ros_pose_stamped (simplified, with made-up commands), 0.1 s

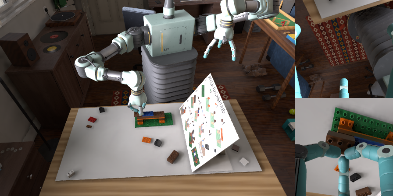R 394 -302 99, 0 0 -100, 46 89 0, 7, tips 0 -14 131, 9 5 131, -9 5 131. L 342 175 352, 0 0 -100, 0 -100 0, 142, tips 0 82 147, 71 -41 147, -71 -41 147. Base. Camera 1138 -413 906, -71 16 -68, 26 96 -5
right_pose: {position: {x: 0.3938, y: -0.3016, z: 0.0994}, orientation: {x: -0.238, y: -0.971, z: 0.000, w: 0.001}}
right_gripper: {position: 0.0067}
right_thumb: {thumb_x: 0.0000, thumb_y: -0.0139, thumb_z: 0.1315}
right_index: {index_x: 0.0085, index_y: 0.0052, index_z: 0.1308}
right_middle: {middle_x: -0.0088, middle_y: 0.0050, middle_z: 0.1308}
left_pose: {position: {x: 0.3420, y: 0.1755, z: 0.3524}, orientation: {x: -1.000, y: 0.000, z: 0.000, w: 0.000}}
left_gripper: {position: 0.1421}
left_thumb: {thumb_x: 0.0000, thumb_y: 0.0820, thumb_z: 0.1466}
left_index: {index_x: 0.0711, index_y: -0.0410, index_z: 0.1465}
left_middle: {middle_x: -0.0711, middle_y: -0.0410, middle_z: 0.1465}
base: {forward: 0.0000, left: 0.0000, turn_left: 0.000}

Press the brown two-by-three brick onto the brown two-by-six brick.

right_pose: {position: {x: 0.3942, y: -0.3012, z: 0.0920}, orientation: {x: -0.242, y: -0.970, z: 0.001, w: 0.001}}
right_gripper: {position: 0.0096}
right_thumb: {thumb_x: 0.0000, thumb_y: -0.0130, thumb_z: 0.1320}
right_index: {index_x: 0.0116, index_y: 0.0067, index_z: 0.1330}
right_middle: {middle_x: -0.0109, middle_y: 0.0067, middle_z: 0.1331}
left_pose: {position: {x: 0.3417, y: 0.1753, z: 0.3525}, orientation: {x: -1.000, y: 0.000, z: 0.000, w: 0.001}}
base: {forward: 0.0001, left: 0.0001, turn_left: 0.000}
